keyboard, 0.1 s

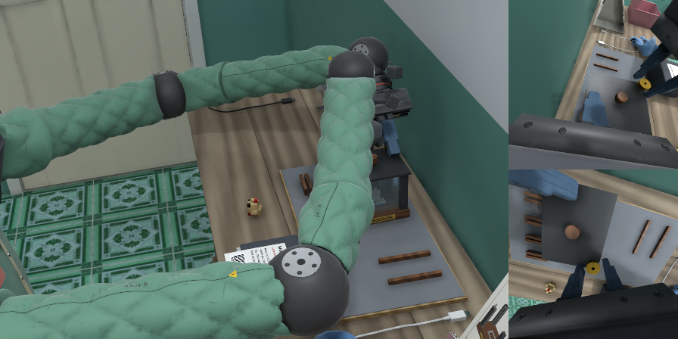R 118 811 1219, 0 100 0, 60 0 -80, 34. L 207 815 1294, 15 64 -75, -98 0 -20, 0. Camera 1732, -5 54 84, 100 9 0

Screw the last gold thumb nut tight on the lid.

R> w1 q12
